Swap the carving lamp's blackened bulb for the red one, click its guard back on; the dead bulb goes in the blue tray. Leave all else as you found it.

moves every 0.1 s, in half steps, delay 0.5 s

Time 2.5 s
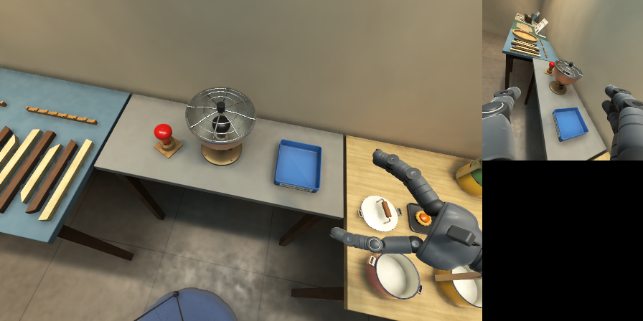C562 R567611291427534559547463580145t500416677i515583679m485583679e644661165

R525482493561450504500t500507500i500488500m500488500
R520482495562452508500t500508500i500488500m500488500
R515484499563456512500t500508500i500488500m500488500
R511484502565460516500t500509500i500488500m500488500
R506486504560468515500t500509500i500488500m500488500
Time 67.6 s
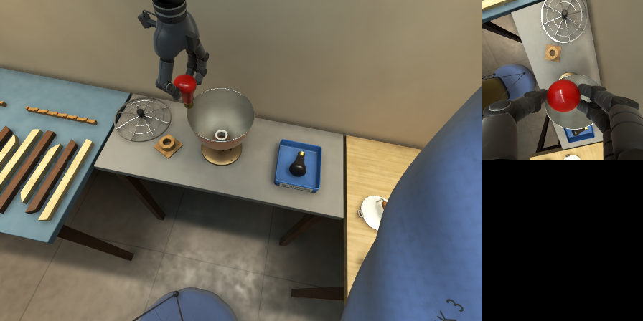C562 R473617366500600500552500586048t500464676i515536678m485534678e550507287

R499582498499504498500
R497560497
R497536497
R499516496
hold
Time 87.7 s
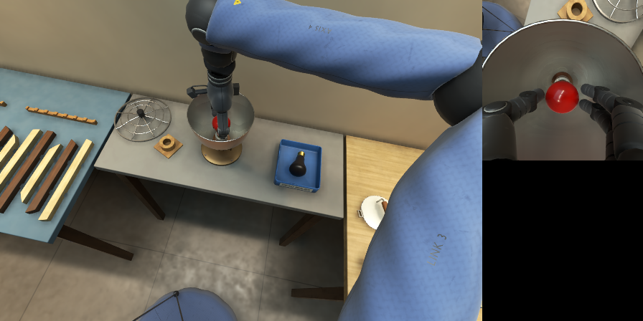C562 R492656366500600501477499597063t500456677i515542678m485542678e580551304

R499498498500408500500
R499496498500406500500
R497498499500404500500e489478493
R497496499502404499500
R497496499502408499500
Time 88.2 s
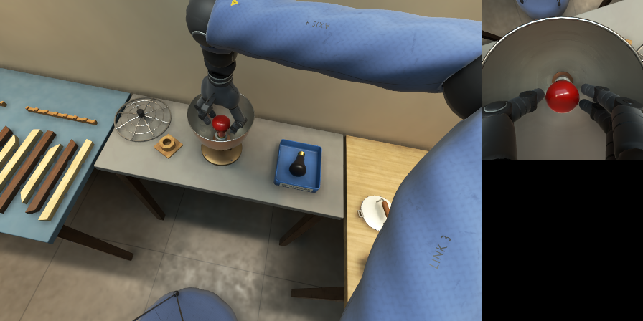C562 R493656366500600500409500542063t500456677i515542678m485542678e577545302

R499498498499416498500
R497498499500414500500
R497496499500408500500
R499498496500404500500
R497498497500402500500
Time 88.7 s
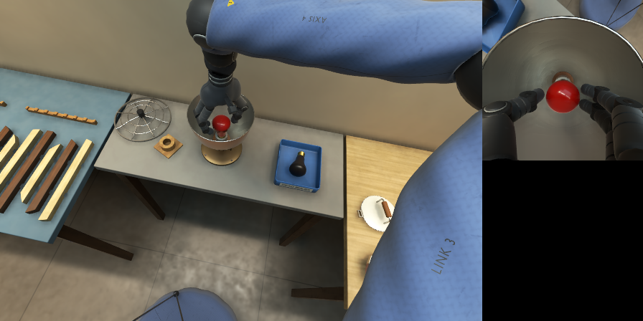C562 R493656366500600501411500454063t500456677i515542678m485542678e574537300

R497496499500402500500e480474492
R497496499502402499500
R497496499502402499500
R499498498500402500500e478474491
R499498498500402500500
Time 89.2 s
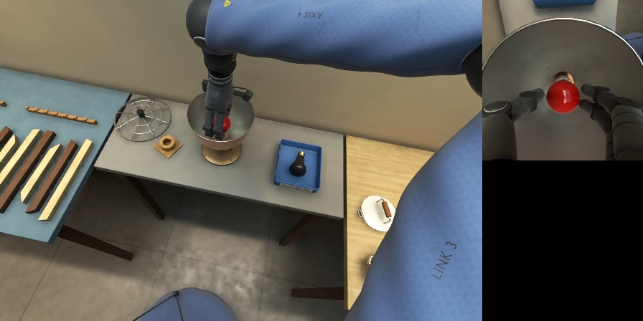C562 R493656366500600500478500403063t500456677i515542678m485542678e571532298

R497496499500402500500
R497496499500404500500e471474491
R499498498502404499500
R497498497502402499500
R497496499500402500500
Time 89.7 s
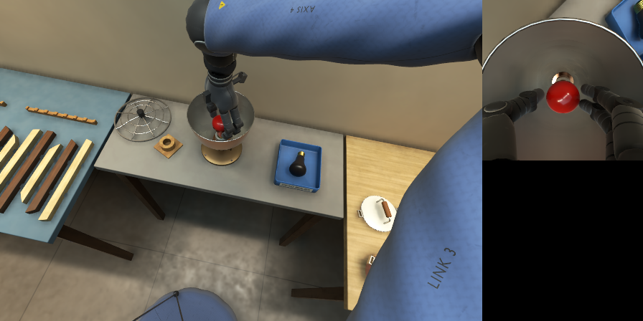C562 R493656366500600500566500425063t500456677i515542678m485542678e566524295

R499498498500402500500e464474489
R499498498500402500500
R497496497500402500500
R497496499500412500500
R499498498500426500500
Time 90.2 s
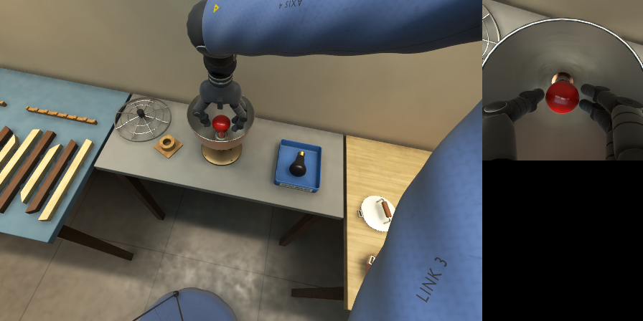C562 R493656366500600501600500509063t500456677i515542678m485542678e558516291

R497498499500434500500e447472487
R497498499500452500500e430466482
R497494497502478499500
hold
hold
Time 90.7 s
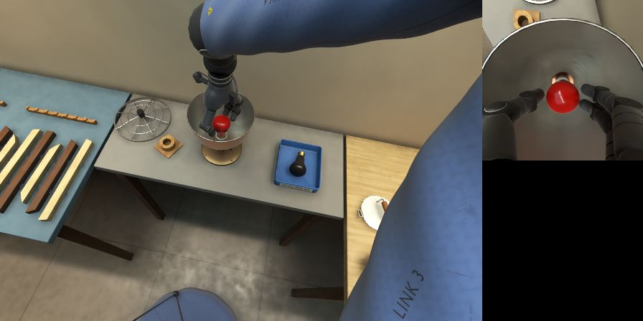C562 R493656366500600500553500585063t500456677i515542678m485542678e549508288

hold
hold
Rt500505500i500495500m500496500
Rm500495500
R497498499t500505500i500495500m500495500
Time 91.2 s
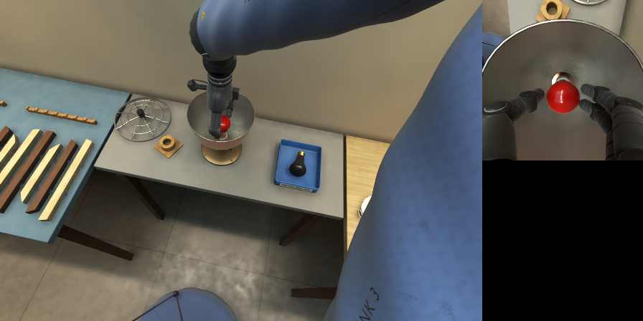C562 R492655366500600501520499598063t500456677i515542678m485542678e538502284

Rt500506500i500494500m500495500
Rt500506500i500494500m500495500
Rt500500499i500494500m500495500
Rt500502499i500498499m500499500
Rt500507498i500495498m500497499
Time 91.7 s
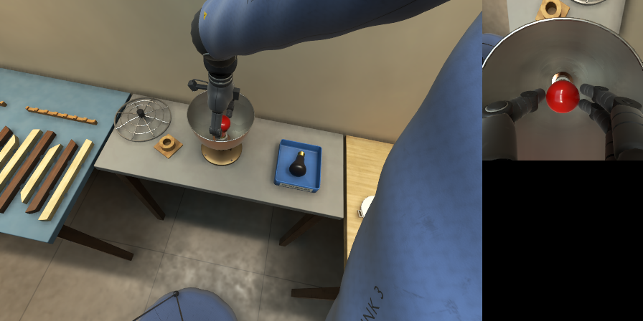C562 R493656366500600501520499598058t500459677i515539679m485539678e538502284

Rt500513497i500492497m500494498
Rt500516497i500489498m500491498
R497496499500508500500i500489498m500491498
R498496501500542500500
R498498501500580500500e551534525
R498498501500598500500e582556535
R498498501500602500500
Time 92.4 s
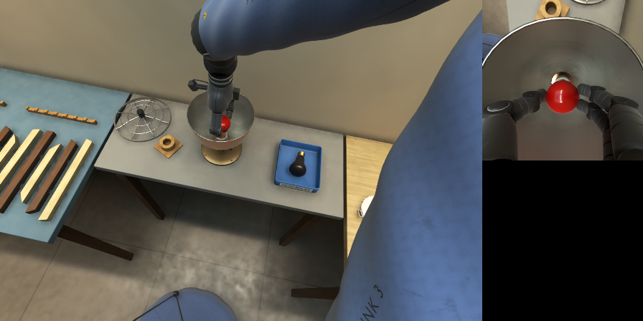C562 R493656366500600501520499598050t500462677i515535678m485534678e538502284

R498498501500602500500
R497498499500602500500
R497498499500604500500
R497498499500602500500
R497498499500600500500
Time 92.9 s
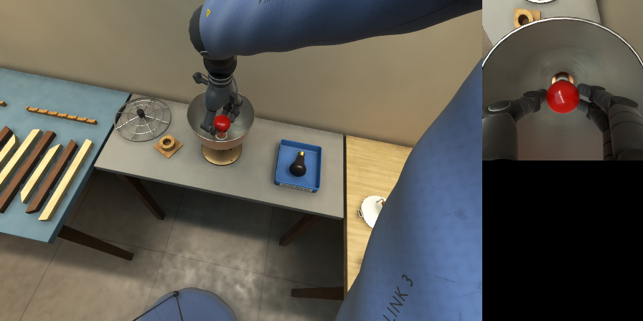C562 R492656366500600501566500575049t500462677i515534678m485534678e549508288

R497496499500596500500e522532516
R497496499500596500500
R497496499500598500500
R498498501500598500500e520534516
R497496499500596500500
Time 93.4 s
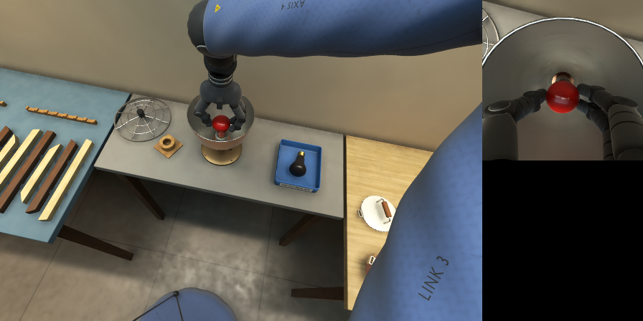C562 R493656366499600501599501487049t500462677i515534678m485534678e561519293

R497496499500596500500
R499498498500596500500e517532513
R497498499500596500500
R497496499500596500500
R497496499500596500500e515530512
